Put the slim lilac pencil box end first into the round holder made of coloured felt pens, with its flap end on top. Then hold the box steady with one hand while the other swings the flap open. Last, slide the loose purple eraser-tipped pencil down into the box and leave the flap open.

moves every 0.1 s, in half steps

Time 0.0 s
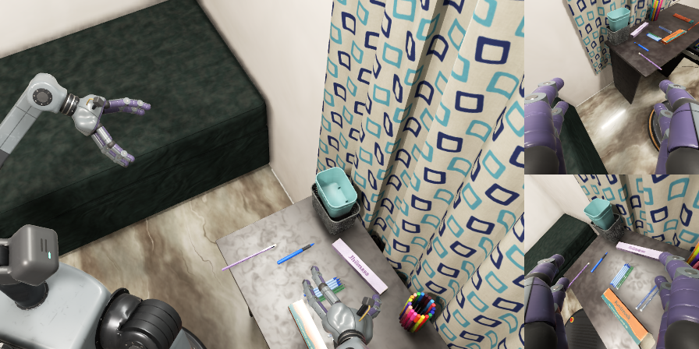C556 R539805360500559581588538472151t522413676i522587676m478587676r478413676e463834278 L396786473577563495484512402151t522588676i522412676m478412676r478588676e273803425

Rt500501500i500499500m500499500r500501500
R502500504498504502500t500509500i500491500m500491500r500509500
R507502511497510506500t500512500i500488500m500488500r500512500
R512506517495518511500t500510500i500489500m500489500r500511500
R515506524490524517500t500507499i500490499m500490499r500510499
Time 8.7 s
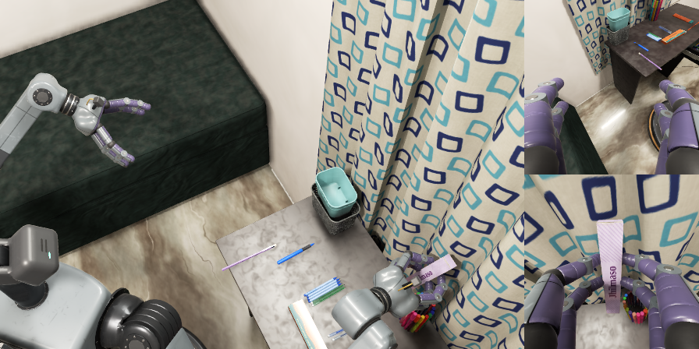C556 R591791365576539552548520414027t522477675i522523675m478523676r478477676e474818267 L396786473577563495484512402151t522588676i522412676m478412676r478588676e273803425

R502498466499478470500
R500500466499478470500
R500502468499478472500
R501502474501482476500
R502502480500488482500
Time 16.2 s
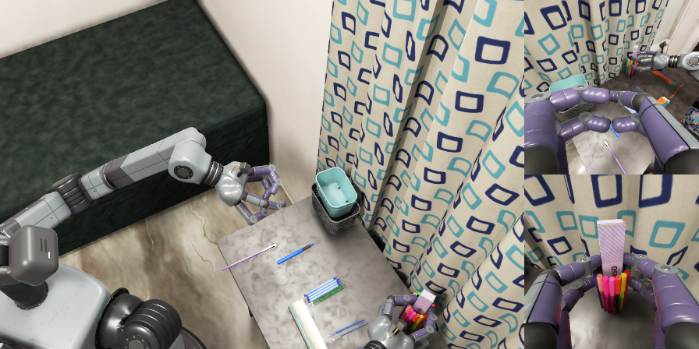C556 R590828356568531566569500428028t521477673i522524678m478538675r478462675e452829267 L501783412586547482479500402000t501501675i522487633m478488633r478512633e352804433

Lt499500500i500498497m500498497r500502497
R498500502 Li500499498
R491500511500498500500
R479500524500494500500 Lt500499500
R465500540500488500500 Li500501500
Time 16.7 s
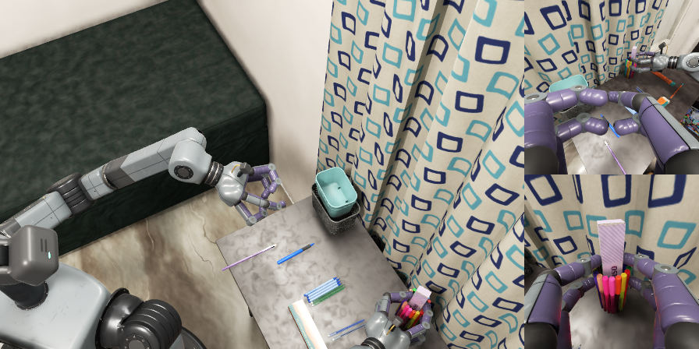C556 R587828360566531568572500430028t521477673i522524678m478538675r478462675e452830267 L501783412586547482479500402000t500500675i522486630m478487630r478513630e352804433

R454500551500484500500 Lt500499501
R452500553500484500500
R452500553500484500500
R451500555502484500500
R451500555502482500500
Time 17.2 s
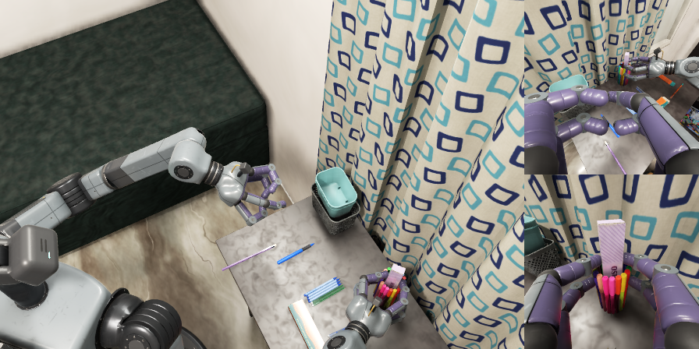C556 R573828375556531577581500442028t521477673i522524678m478538675r478462675e450830267 L501783412586547482479500402000t500500676i522486630m478487630r478513630e352804433

R451500555500482500500
R451498555500484500500 L500502500
R451498555500484502500 L506516497
R451498555500482500500e507508509 L515536494
R452498553500484500500e507510511 L527556491
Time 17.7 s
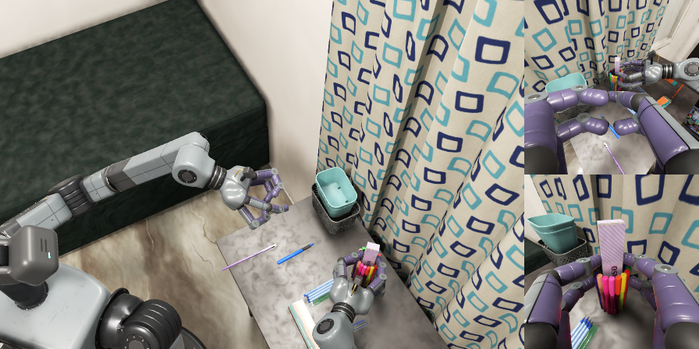C556 R559828390543531585589500455028t521477673i522524678m478538675r478462675e451832269 L504789411586547482479500402000t500500676i522486630m478487630r478513630e353806432

R452500551500484500500e507506509 L536566488
R446498546500482500500 L544562487
R441498538500480500500 L548554487
R437498525500480500500 L550546488
R434500517500480500500 L550538490
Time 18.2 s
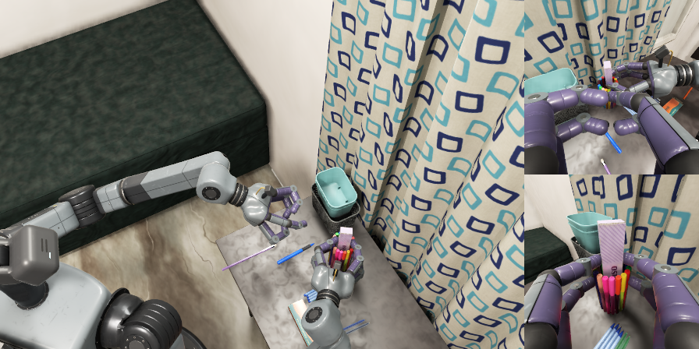C556 R543828401528531591596500471028t521477673i522524678m478538675r478462675e451832269 L517804408586547481479500402000t500500676i522486630m478487630r478513630e359810426

R445500508502482500500 L539528490
R459498503500486502500 L527520493
R478500501500492502500 L514510498
hold
hold
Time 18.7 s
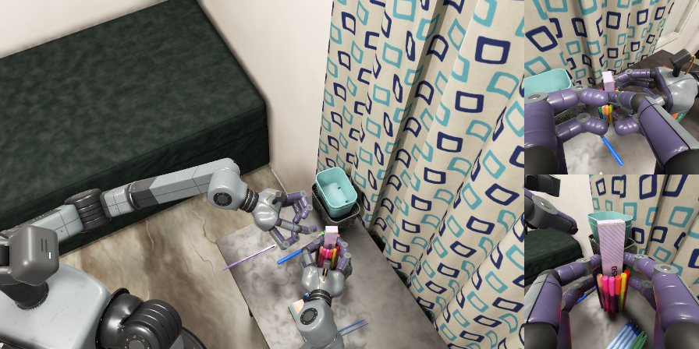C556 R535828402520531593598500479028t521477673i522524678m478538675r478462675e448832268 L522808407586547482479500402000t500500676i522486630m478487630r478513630e364810423

R500498500
hold
hold
hold
L511498495
L523500493
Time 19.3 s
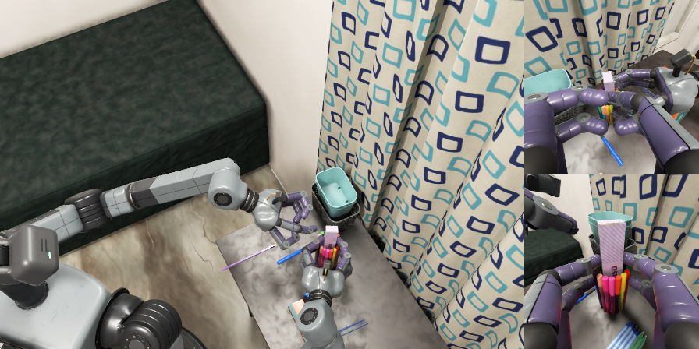C556 R535828402520531593598500479028t521477673i522524678m478538675r478462675e448832268 L523808407586547482479500402000t500500676i522486630m478487630r478513630e365809423

L527500491
L523500493
L519500494
L514500500
L514498500
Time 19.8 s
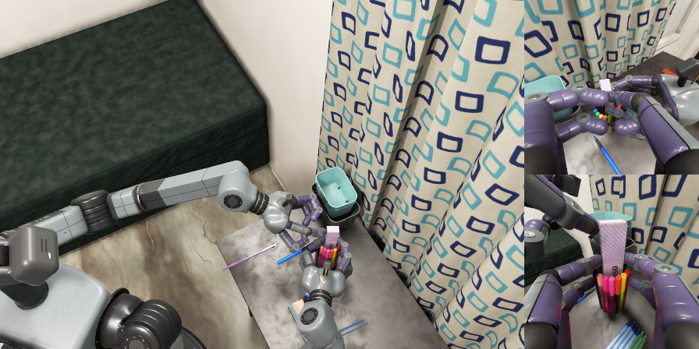C556 R536828402520531593598501479028t521478672i522525679m478538675r478462675e448832268 L529808405586547481479500402000t500500676i522486630m478487630r478513630e370807420

Rt500504500 L514500500e513500489
R496500500500500498500t500502501i500485495 Lt501500500
R496500500t500501503i500483495m500488498 L504500500
hold
hold
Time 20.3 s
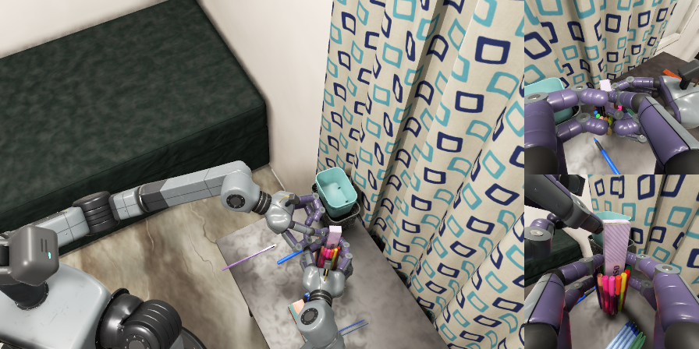C556 R536828401520531593598501478028t522480675i522528680m478538675r478462675e448832268 L530808405586547482479500402000t500499676i522486630m478487630r478513630e372807419

Rt501502502 L500498500
L498498500t501501501
L498496500
L500494498
L502492498t502502501
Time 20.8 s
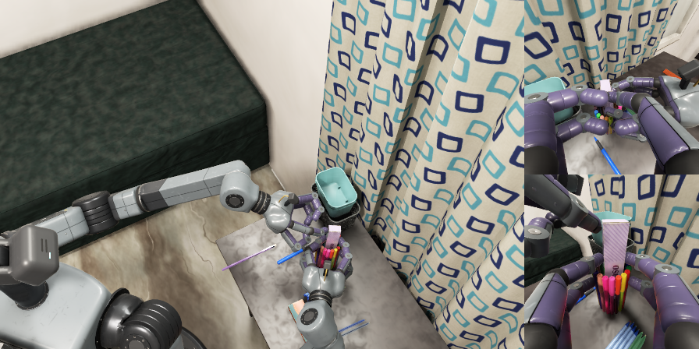C556 R536828401520531593598501478028t522480677i522527679m478538675r478462675e448832268 L530808405586547482479500402000t500499676i522486630m478487630r478513630e371807420

L502492498
L502492498
L502490498
L502490498
L502490498
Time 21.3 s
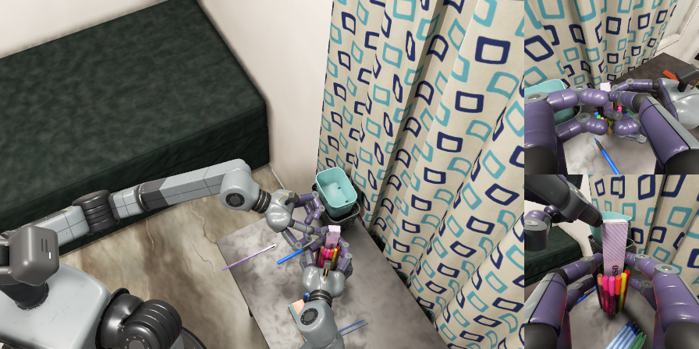C556 R536828401520531593598501479028t522479677i522526679m478538675r478462675e448832268 L530806405586547482479500402000t501500676i522486630m478487630r478513630e372806420

L502492500t500501501
Rt500505499i500486496 L502492502
Rt500507498i500489497 L502492504t499500500
L502492504
L500492504
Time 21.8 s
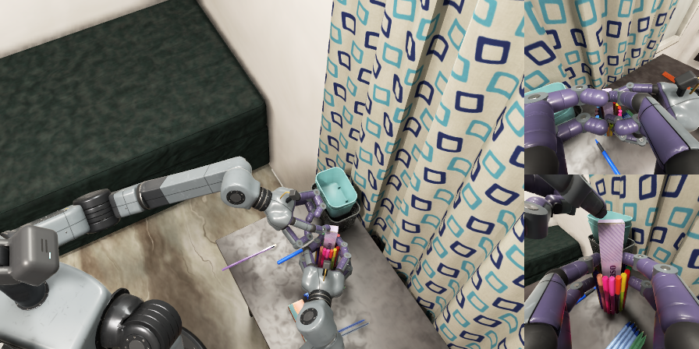C556 R535828402520531593598500479028t522476678i522523678m478538675r478462675e448833268 L531804405586547482479500402000t501501676i522486630m478487630r478513630e373805420

L498490504
L488492503t500499500
L480496500
L486500498
hold
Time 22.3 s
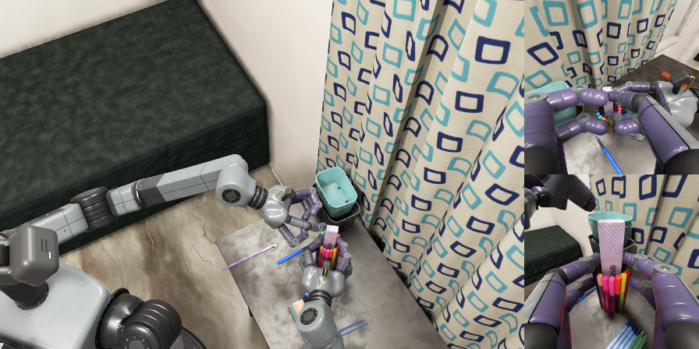C556 R535828402520531593598500479028t522476678i522523678m478538675r478462675e448833268 L528802406586547482479500402000t500500676i522486630m478487630r478513630e371805421

hold
hold
L498498500
L498500500
L498510502
L498522504
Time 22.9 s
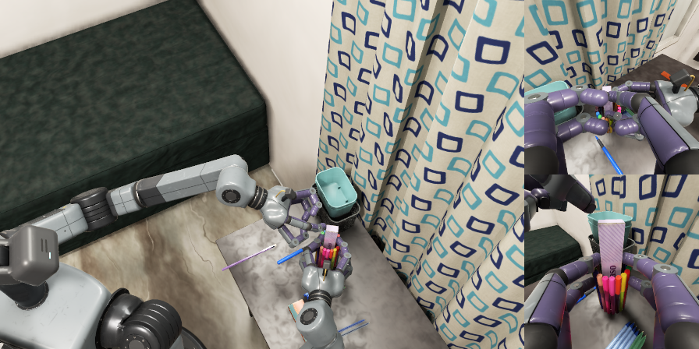C556 R535828402520531593598500479028t522476678i522523678m478538675r478462675e448833268 L528803406586547482479500402000t500500676i522486630m478487630r478513630e370805421

L497526506
L498522504
L504514500
L510504499
L512500497
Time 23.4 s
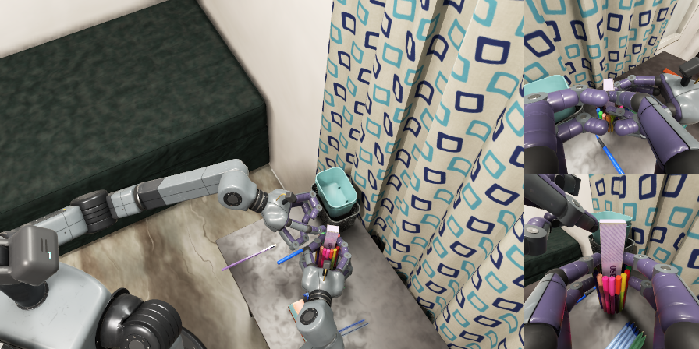C556 R535828402520531593598500479028t523477678i522525679m478538675r478462675e448832268 L529808407586547482479500402000t500500676i522486630m478487630r478513630e370807421

L512498497
hold
Rt500504499i500486496 L504500500t500501500
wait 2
L500498500
hold
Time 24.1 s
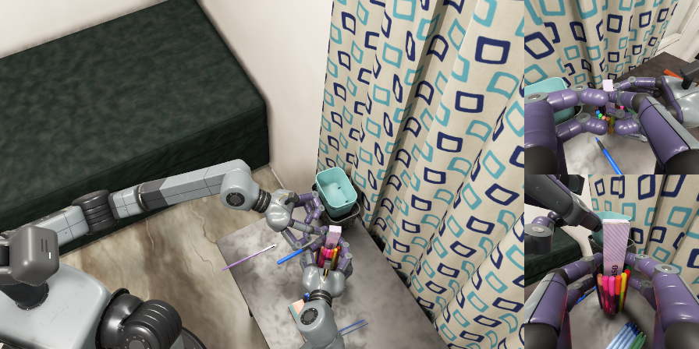C556 R536828401520531593598501478028t523479677i522527679m478538675r478462675e448832268 L530808406586547482479500402000t500500676i522486630m478487630r478513630e371806420

L500496500t501501501
L500492500
L502492500
L502492500
L502492500
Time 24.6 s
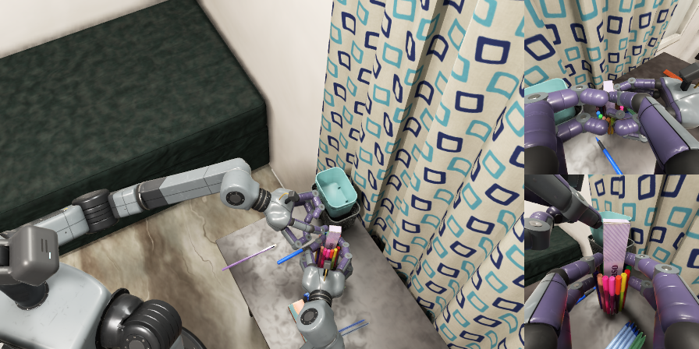C556 R536828401520531593598501478028t523479677i522527679m478538675r478462675e448832268 L530807406586547482479500402000t500500676i522486630m478487630r478513630e371806420

L502492500
L502492500
L502490500
L504490502t501500501
L504490502e507500493
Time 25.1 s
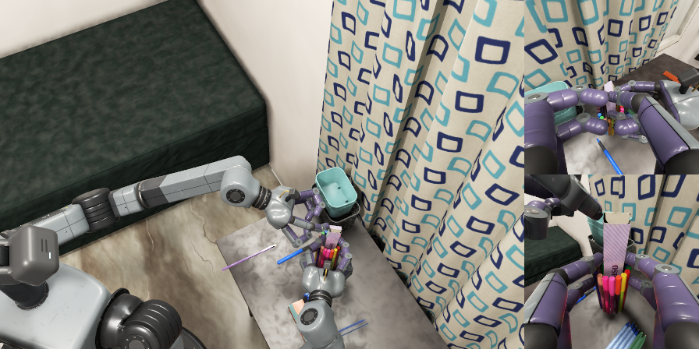C556 R536828401520531593598501478028t523479677i522527679m478538675r478462675e448832268 L531805407586547482479500402000t500500676i522486630m478487630r478513630e372804420

L504490502
L502490502
L492490503t501502501
L482494502
L486498502t500501500
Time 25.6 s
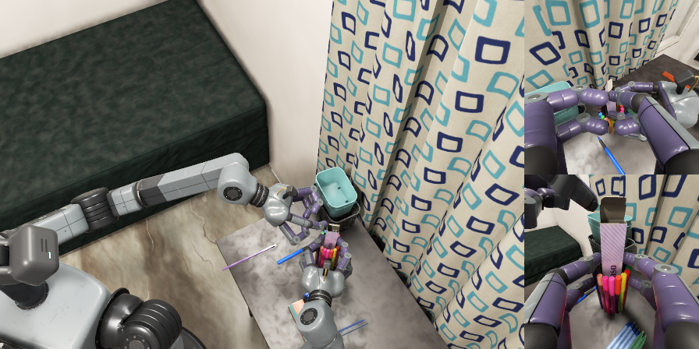C556 R535828402520531593598500479028t523477678i522525679m478538675r478462675e448832268 L529802408586547482479500402000t501501677i522486630m478487630r478513630e371805421

hold
Lt499499499
L500500500
hold
L498500500
L501508494
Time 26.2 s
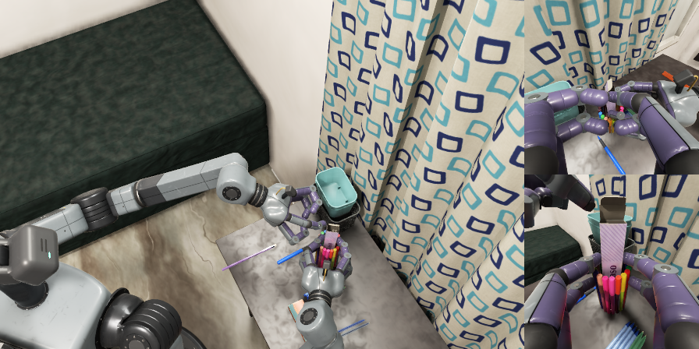C556 R535828402520531593598500479028t523477678i522524679m478538675r478462675e448832268 L528802408586547482479500402000t500500676i522486630m478487630r478513630e371805421

L508516487
L517514488
L525506493
L527500497
L524500503e519480496
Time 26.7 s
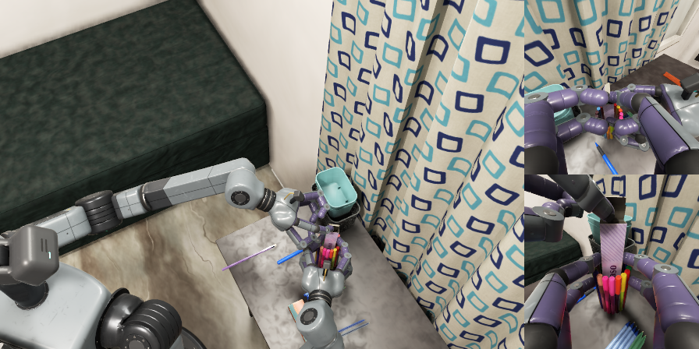C556 R535828402520531593598500479028t523477678i522524679m478538675r478462675e448832268 L534805405586547481479500402000t500500676i522486630m478487630r478513630e375804418

L515498508e510480503
L506498515e503482508
L504496517
L504494517
L501488508
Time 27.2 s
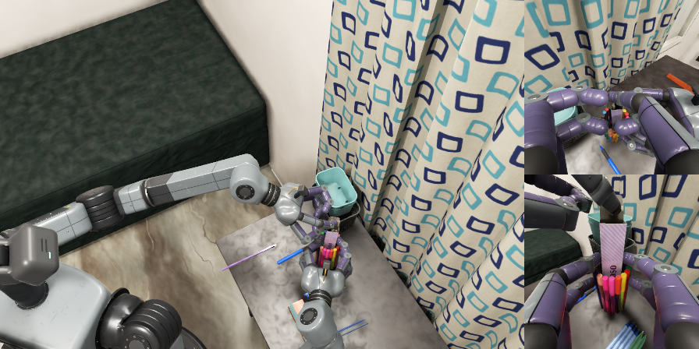C556 R535828402520531593598500479028t523477678i522524679m478538675r478462675e448832268 L536804409586547482479500402000t500500676i522486630m478487630r478513630e377799419

L498478500
L495456491499500492500
L495442489498500486500
L495448491497500488500
L497460494497500490500
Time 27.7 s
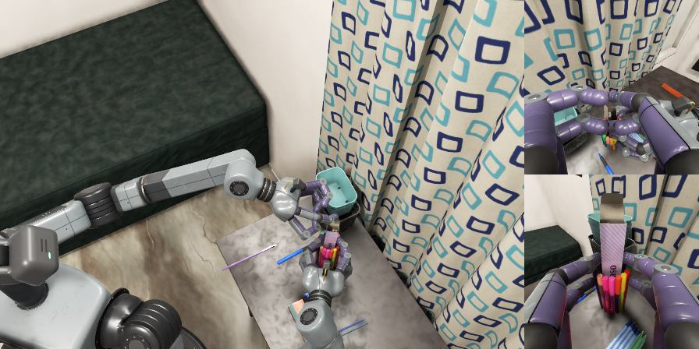C556 R535828402520531593598500479028t523477678i522524679m478538675r478462675e448832268 L536793407589540481479500402000t500500676i522486630m478487630r478513630e375798421

L498478496
hold
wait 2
Lt501505502i500499504m500499504r500501504
Lt506526507i500489524m500489524r500511524
Lt514556508i500461543m500461543r500539543
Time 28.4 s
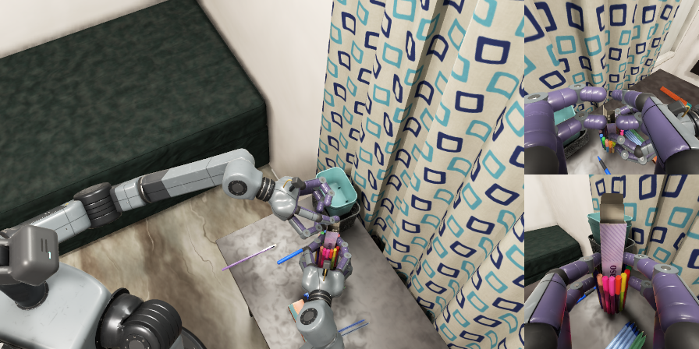C556 R535828402520531593598500479028t523477678i522524679m478538675r478462675e448832268 L536790407591538481479500402018t504517681i522480648m478480648r478520648e375799421

Lt516565502i500442538m500442538r500558538
Lt514556494i500445519m500445519r500555519
Lt508532492
Lt505516494i500483498m500482498r500518498
hold
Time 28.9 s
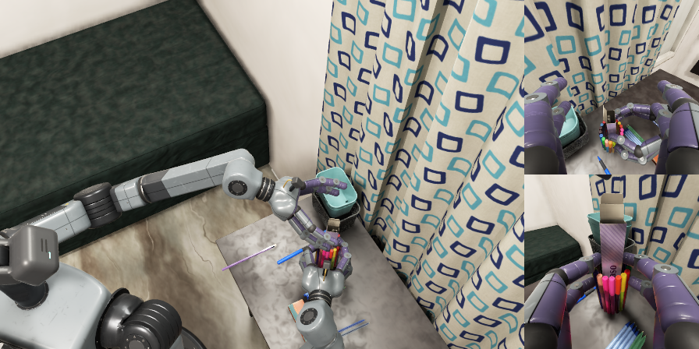C556 R535828402520531593598500479028t523477678i522524679m478538675r478462675e448832268 L536790407591538481479500402151t522586676i522416677m478415676r478585676e375799421

Li500495499m500495499r500505499
L488500501500498502500t500490500i500508500m500509500r500491500
L469498505499496506500t500485500i500512500m500513500r500487500
L444498512499494510500i500511500m500512500r500489500e462502530
L419496519498492514500t500493500i500510500m500511500r500489500e447502538
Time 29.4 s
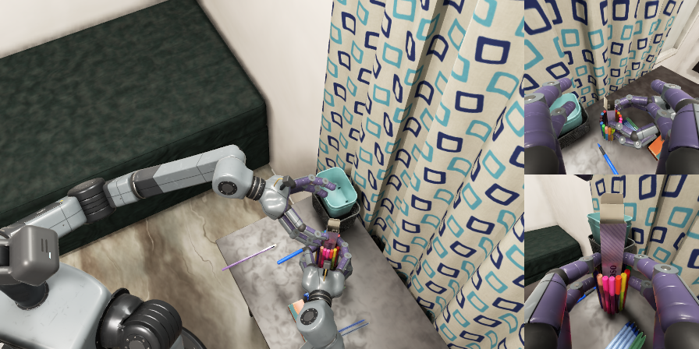C556 R535828402520531593598500479028t523477678i522524679m478538675r478462675e448832268 L527790408589543484483498401127t522573676i522426676m478427676r478574676e370799425

L407498520498490518500t500496500i500511500m500512500r500489500e439496543
L405500519497488522500t500496500i500511500m500511500r500489500e441488542
L411512520497488526500t500495500i500511500m500511500r500489500
L421526519495486528500t500493500i500511500m500512500r500489500
L440540515495484530500t500492500i500511500m500512500r500489500
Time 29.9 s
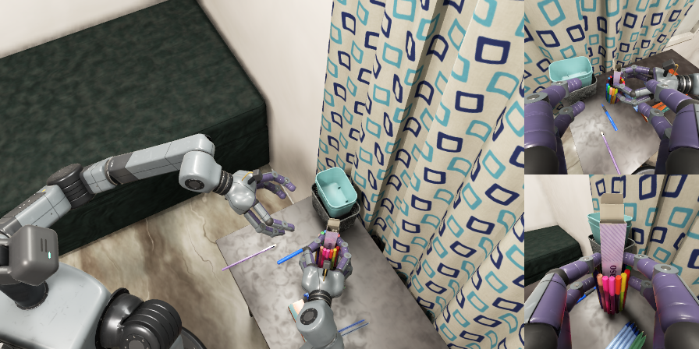C556 R535828402520531593598500479028t523477678i522524679m478538675r478462675e448832268 L504793414581558492495494400104t522565676i522442676m478443676r478558676e354797435

L458554513496482532500t500491500i500511500m500512500r500488500
L477564511496482532500t500491500i500512496m500512493r500488495
L491570509496482532500t500491500i500512491m500512487r500488489
L497572506496482532500t500491500i500512483m500512482r500487481e534490488
L500574504497484530500t500489495i500511484m500510487r500489485e540494482
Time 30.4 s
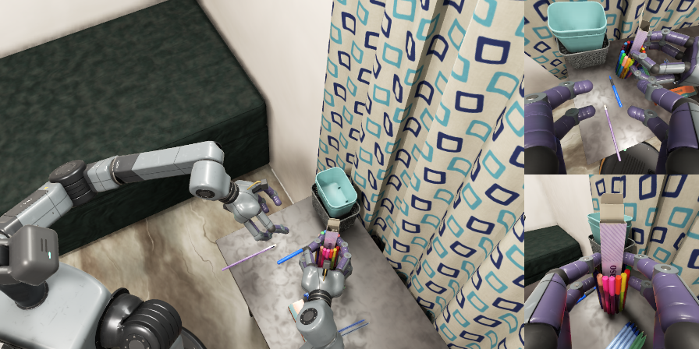C556 R535828402520531593598500479028t523477678i522524679m478538675r478462675e448832268 L497812417562578502515491402069t522550676i522462666m478464663r478537664e358793435

L501576506497482530500t500488489i500510490m500510493r500490492e536494482
L501576508497482530500t500488484i500510496m500508498r500492498e541492478
L501576506497482530500t500488485i500503499
L502578504497482528500t500491491i500504500
L502582504497482528500t500493497i500502500
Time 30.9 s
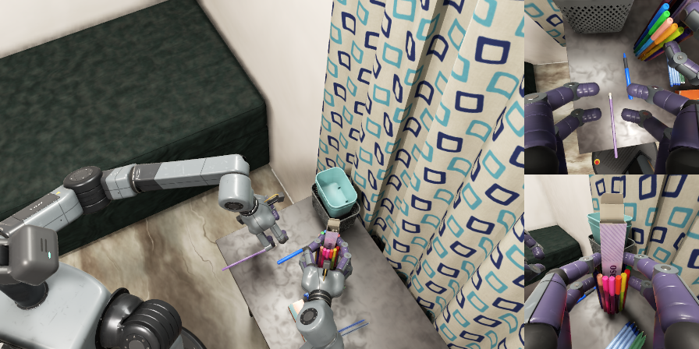C556 R535828402520531593598500479028t523477678i522524679m478538675r478462675e448832268 L497836419534594507535495407036t522529656i522474656m478475656r478525656e369791429

L502586504497482530500t500495500
L502580502497484526500t500505503i500503499m500503499r500497499
L502562500498488518500t500498500i500501500m500500499r500499500
L500538500499494512500m500499500
L498516500t500495498r500501500
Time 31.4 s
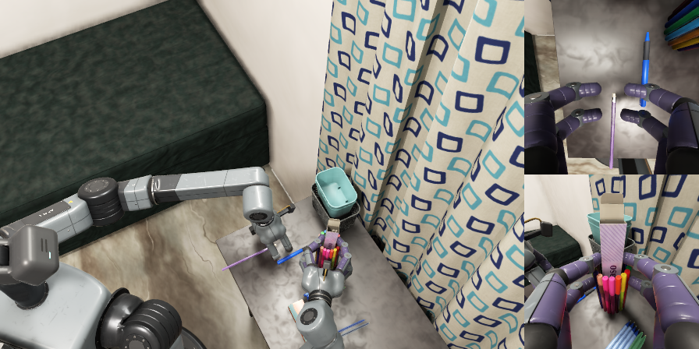C556 R535828402520531593598500479028t523477678i522524679m478538675r478462675e448832268 L497854419515599508546500411030t522526657i522476656m478476655r478524656e380791419

hold
hold
hold
hold
L500510498t500495500i500505500m500505500r500495500
L500520496
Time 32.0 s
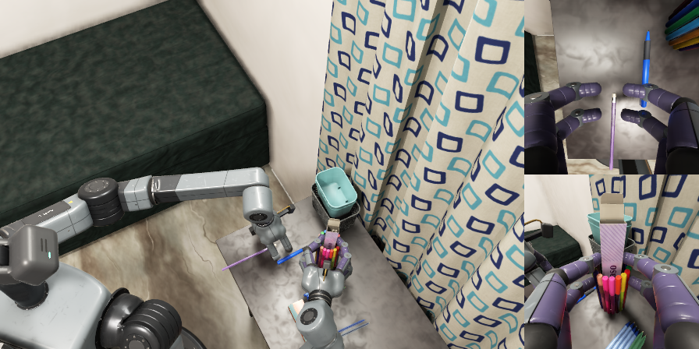C556 R535828402520531593598500479028t523477678i522524679m478538675r478462675e448832268 L497854419515599508546500411027t522523656i522477656m478476656r478523656e380791419

L498524496t500496500i500505500m500505500r500495500
L498522496t500501500i500501500m500501500r500499500
L499522494500502500500t500498498i500506497m500506497r500494497e497518494
L499522494t500498500i500501500m500502500r500499500
L498514496t500497499i500505498m500505498r500495498
